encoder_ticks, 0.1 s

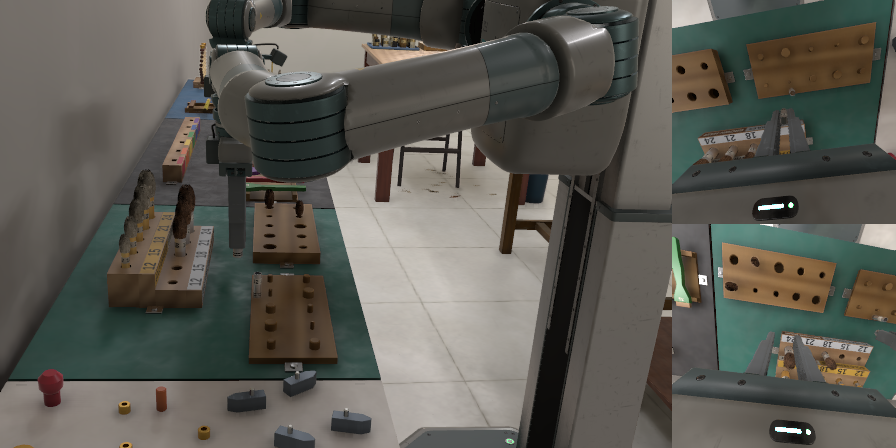R joints 91 35 -92 111 -90 88 -104, 557 -138 153, 1 1 -100, -1 100 1, 36. L joints 80 30 -87 113 -98 92 -97, 532 96 100, -1 0 -100, -1 100 0, 14. Torso joints 673. Base. Camera 489 1169 522, -10 -93 -34, -100 8 5
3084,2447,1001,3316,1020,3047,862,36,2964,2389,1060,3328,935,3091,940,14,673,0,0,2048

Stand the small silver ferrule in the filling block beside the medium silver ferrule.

3070,2552,987,3401,1003,3037,842,36,2972,2340,1063,3210,933,3085,872,0,673,0,0,2048
